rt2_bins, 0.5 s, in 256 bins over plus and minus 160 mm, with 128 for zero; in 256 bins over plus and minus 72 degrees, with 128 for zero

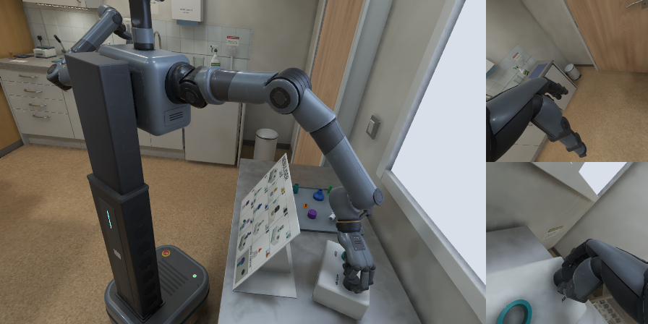R 82 -803 910, -9 -3 -100, -65 -75 9, 29, tips 15 24 123, 26 69 124, 6 70 124, -14 43 57. L 343 492 1264, 0 0 -100, -100 0 0, 96, tips 17 13 122, 29 -106 123, 6 -107 125, -18 -107 121. Base. Camera -500 -783 1526, 72 47 -50, 59 -81 8

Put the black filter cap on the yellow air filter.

0 128 128 127 128 128 128 216 125 113 138 129 136 132 128 136 133 128 128 128 128 128 128 128 128 128 0 128 128 128 128 128 128 128 128 128 128 128 128 128 128 128
